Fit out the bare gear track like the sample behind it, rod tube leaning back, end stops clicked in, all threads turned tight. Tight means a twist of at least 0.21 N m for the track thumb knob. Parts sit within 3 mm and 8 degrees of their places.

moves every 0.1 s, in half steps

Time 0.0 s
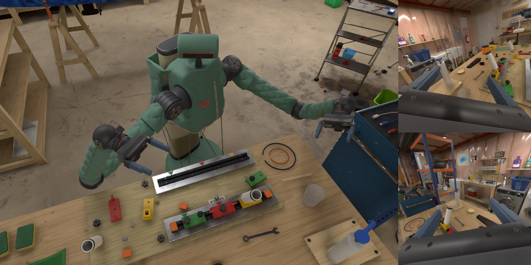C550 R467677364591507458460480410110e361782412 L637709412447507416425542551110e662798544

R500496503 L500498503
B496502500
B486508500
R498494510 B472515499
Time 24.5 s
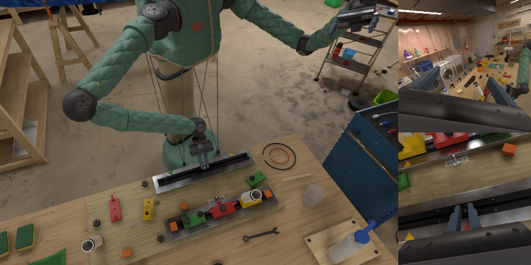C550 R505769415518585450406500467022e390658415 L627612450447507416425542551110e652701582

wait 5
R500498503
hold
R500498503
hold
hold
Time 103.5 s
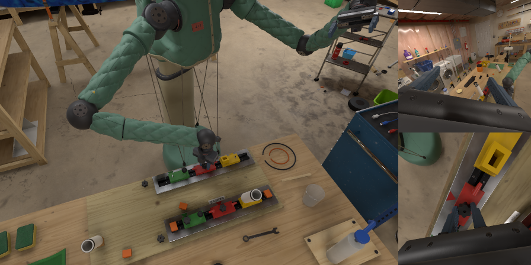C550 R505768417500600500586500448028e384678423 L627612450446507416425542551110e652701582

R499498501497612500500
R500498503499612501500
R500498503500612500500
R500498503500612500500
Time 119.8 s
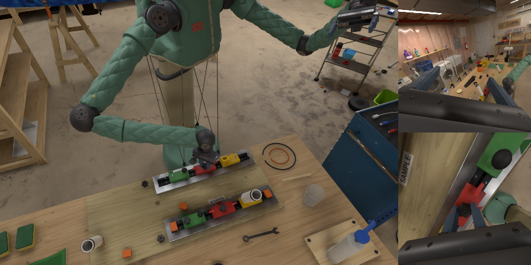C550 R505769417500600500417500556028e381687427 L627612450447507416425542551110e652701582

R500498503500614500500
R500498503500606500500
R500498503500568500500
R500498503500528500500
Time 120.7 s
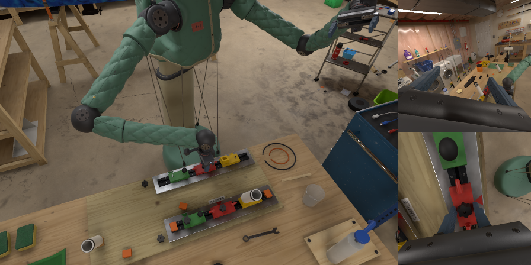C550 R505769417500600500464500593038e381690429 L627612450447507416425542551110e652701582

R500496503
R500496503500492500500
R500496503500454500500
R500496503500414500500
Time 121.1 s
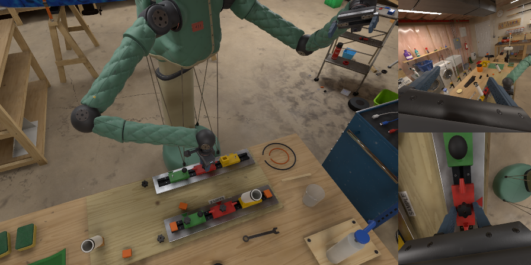C550 R505769417500600500453500588038e381689428 L627612450447507416425542551110e652701582

R500496503500390500500e513490487
R500498503500386500500
R500496503500386500500
R500496503500386500500
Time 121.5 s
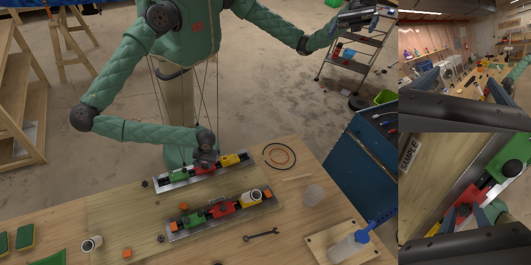C550 R505769417500600500404500529038e382686427 L627612450447507416425542551110e652701582

R500496503500384500500
R500496503500382500500e514492489
R500496503500384500500
R500496503500384500500
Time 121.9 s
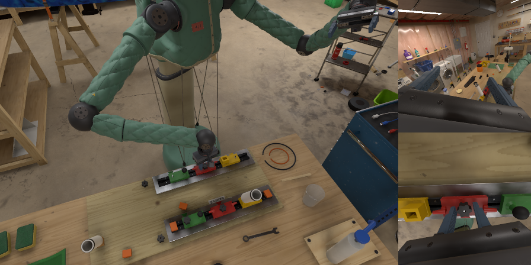C550 R505769417500600500419500441038e382683425 L627612450447507416425542551110e652701582

R500498503500388500500
R500498503500386500500
R500496503500384500500e514490489
R500496503500384500500
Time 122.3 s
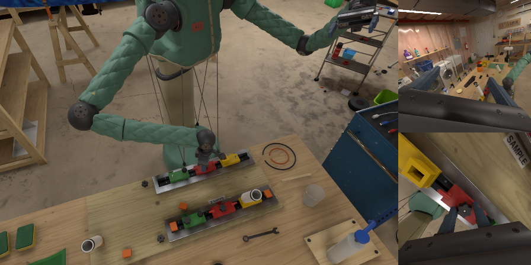C550 R505769417500600500487500401038e383681424 L627612450447507416425542551110e652701582

R500496503500384500500
R500496503500386500500
R500496503500388500500
R500496503500386500500
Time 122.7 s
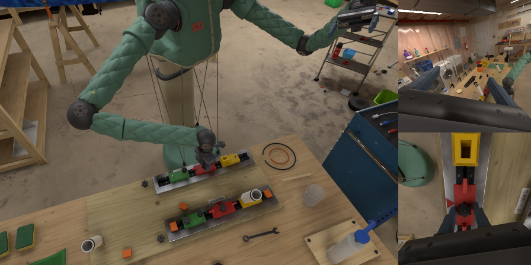C550 R505769417500600500563500422038e384679423 L627612450447507416425542551110e652701582

R500498503500386500500
R499496501500384500500e516492490
R499496501500384500500
R500496503500386500500
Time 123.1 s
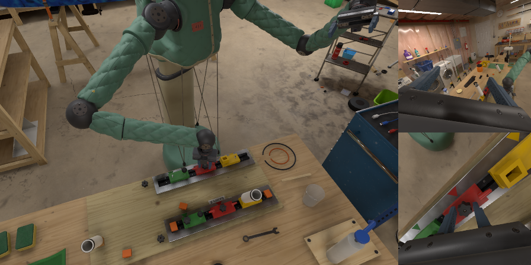C550 R505769417500600500600500493038e384676422 L627612450447507416425542551110e652701582

R501498504500384500500
R500496503500394500500
R500496503500432500500
hold
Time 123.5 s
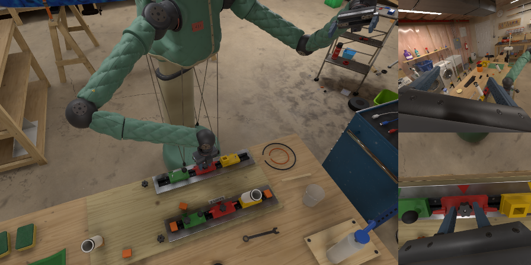C550 R505769417500600500586500551038e384675421 L627612450447507416425542551110e652701582

hold
hold
R500496503499500501462
hold
hold
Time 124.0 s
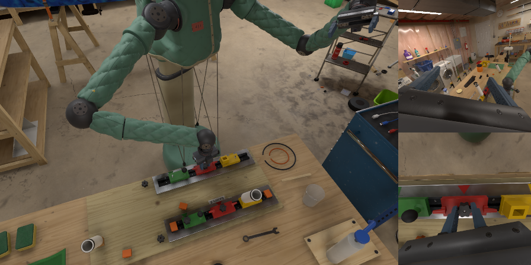C550 R505769417500600500586500552028e385675421 L627612450447507416425542551110e652701582

hold
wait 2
R500498503500524500500
R500498503500566500500
R500498503500598500500e509510497
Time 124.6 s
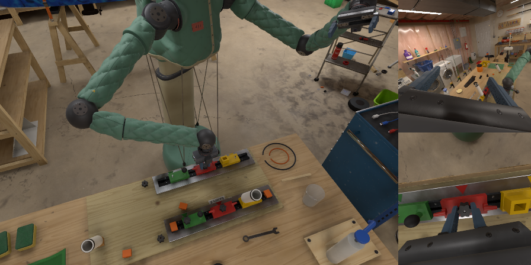C550 R505769417500600500594500534028e385675422 L627612450447507416425542551110e652701582

R500498503500610500500
R500498503500612500500
R500498503499610499500
R500498503499610499500
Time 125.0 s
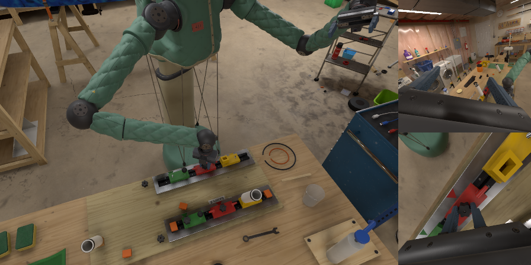C550 R505769417500600500591500458028e384677422 L627612450446507416425542551110e652701582

R499498501500612500500
R499498501500612500500
R500498503499612501500e510514499
R500498503497610500500
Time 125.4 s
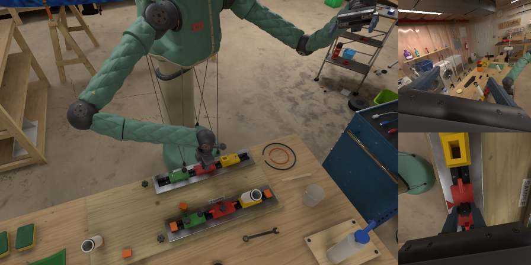C550 R505769417500600500533500406028e383679423 L627612450447507416425542551110e652701582

R500498503499610499500
R500498503500612500500
R500498503499612501500
R500498503499614501500
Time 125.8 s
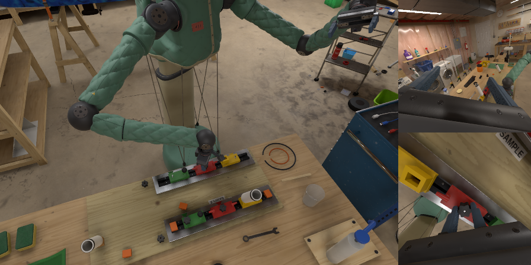C550 R505769417500600501456500410028e383682424 L627612450447507416425542551110e652701582

R500498503499610501500e508516500
R500496503499610501500
R500496503497614500500
R500496503497612500500
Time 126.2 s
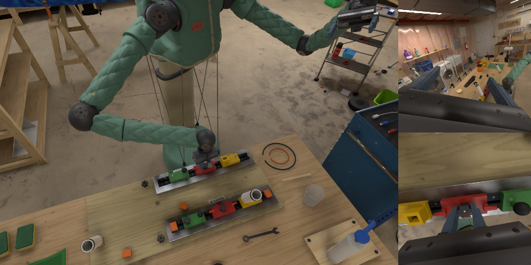C550 R505769417500600500406500466028e382684425 L627612450447507416425542551110e652701582

R500496503500614500500
R500496503500616500500
R500498503500614500500e510520502
R500498503500590500500
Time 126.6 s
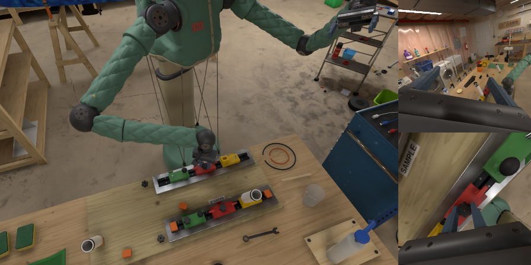C550 R505769417500600500409500542029e382687427 L627612450447507416425542551110e652701582

R500498503500552500500
hold
hold
hold
R500496503500502500514
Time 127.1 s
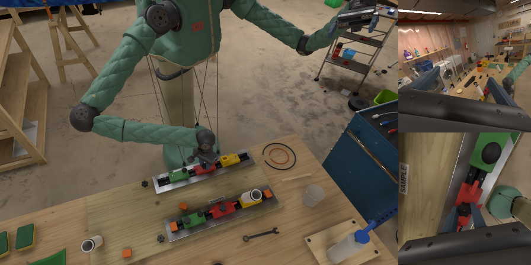C550 R505769417500600500420500561028e382687427 L627612450447507416425542551110e652701582

hold
hold
hold
hold
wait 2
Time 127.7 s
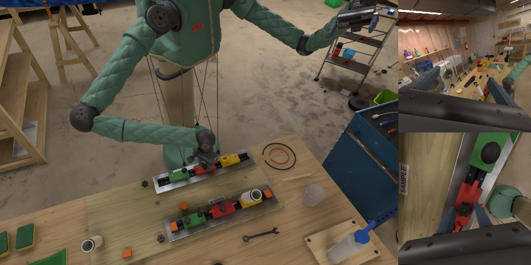C550 R505769417500600500421500561042e382687427 L627612450446507416425542551110e652701582

hold
R496476496
R489458483500504500500
R475452460499508501500
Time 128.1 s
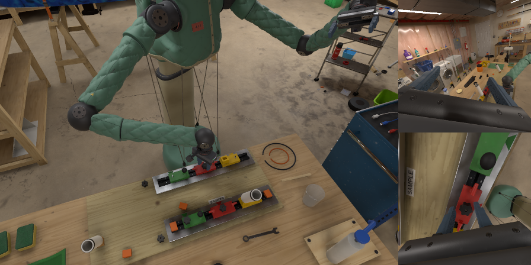C550 R504764414500600500422500563042e380685427 L627612450446507416425542551110e652701582

R462462442500512500500
R453476423500516500500
R449488413500518500500
R446494408500518500500
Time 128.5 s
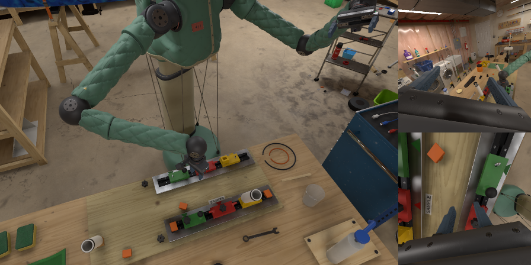C550 R494760398500600501429499571042e375678428 L626612450447507416425542551110e652701582

R446494408499518499500
R444494409499518501500
R447496412499518501500
R447496412499518501500
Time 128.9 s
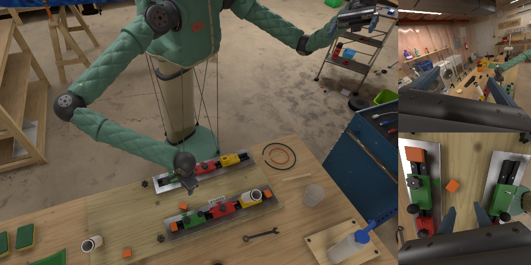C550 R483760378500600501439499579042e371674429 L627612450447507416425542551110e652701582

R444496406499520499500e506494494
R447496412499518499500
R446494408497518500500
R447498412499518501500
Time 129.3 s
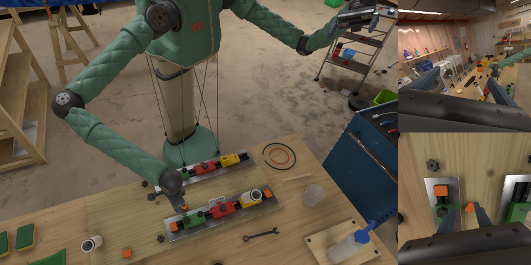C550 R472760359500600500450500587042e370671429 L627612450447507416425542551110e652701582

R446496410499518501500
R446500410500518500500
R449506413500518500500
R455522429499516501500
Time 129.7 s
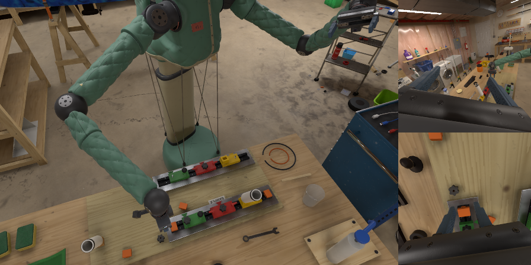C550 R461761340500600501462499592042e373673428 L627612450447507416425542551110e652701583

R464534443497512500500
R481540469497506500500
R490534487
R497520500
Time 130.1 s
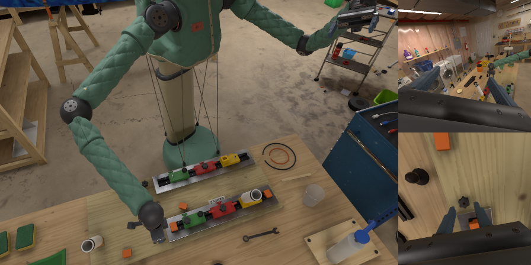C550 R457770334500600500466500594042e376677427 L627612450447507416425542551110e652701583

hold
hold
hold
R503518503
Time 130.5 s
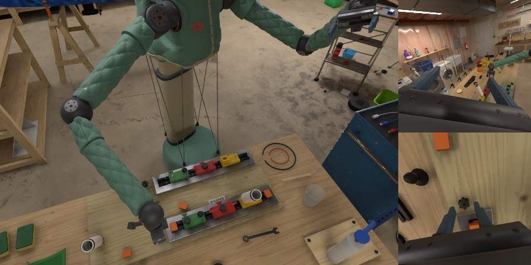C550 R457770334500600500465500594042e377678427 L627612450447507416425542551110e652701583

R507538501
R506544503
R501532501500502500500
R500516503
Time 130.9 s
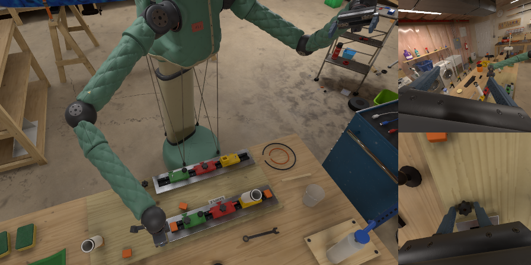C550 R458779333500600500466500594042e379682426 L627612450446507416425542551110e652701582

R499504504
hold
hold
R500496503500500500460
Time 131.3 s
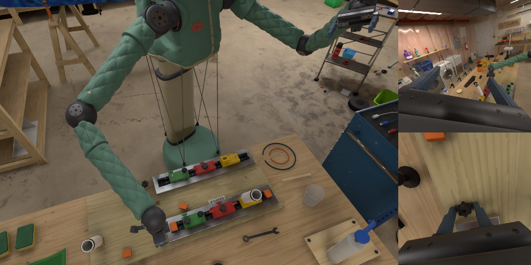C550 R458779334500600500466500594042e380682426 L627612450447507416425542551110e652701583

R500496503500500500460
R500496503500500500460
R500496503500500500490
R500496503500500500490
R500496503500500500490
hold
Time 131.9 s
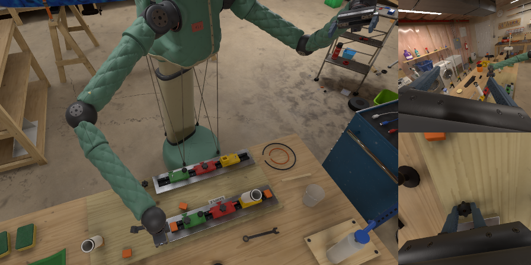C550 R458779334500600500466500594028e380682426 L627612450447507416425542551110e652701583

hold
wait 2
R500468503
R503438506
R511412514499496501500
